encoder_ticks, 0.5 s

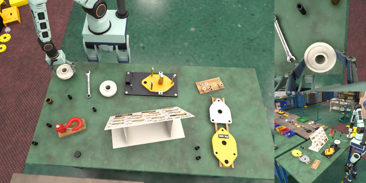R joints 37 30 -6 134 11 17 -65, 283 -229 49, 0 0 -100, 22 -97 0, 108. Torso joints 433. Base. Camera 919 313 1096, -44 -4 -90, -6 100 -2
2464,2386,1977,3570,2173,2239,1304,108,433,0,0,2048

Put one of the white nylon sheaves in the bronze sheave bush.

2254,2361,1947,3549,2179,2288,1479,102,433,0,0,2048
